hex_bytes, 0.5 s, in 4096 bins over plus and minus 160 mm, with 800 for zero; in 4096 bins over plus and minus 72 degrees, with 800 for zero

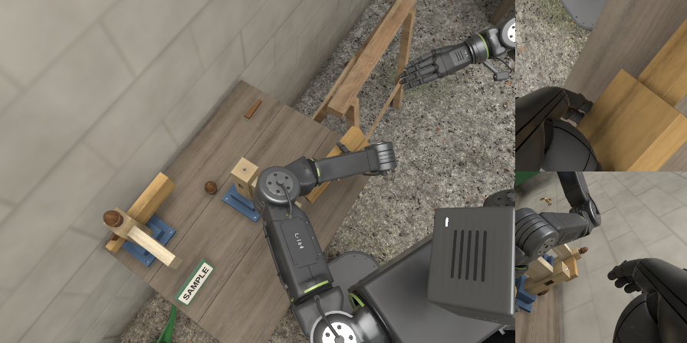R 345 742 512, -54 83 11, -76 -43 -48, 81, tips 12 -22 96, 17 101 97, 3 100 99, -11 101 95, -24 98 78. L 206 994 434, -47 52 71, -44 -84 33, 81, tips 11 8 104, 17 -87 103, -1 -84 110, -19 -82 102, -27 -95 81. Base. Camera 1147, -5 93 36, 100 6 0

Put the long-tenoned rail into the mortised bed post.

800800800800800800000800800800800800800800800800800800800800800800887A17C536048398A52DB800800800800800800800800800800800800800800800800800800
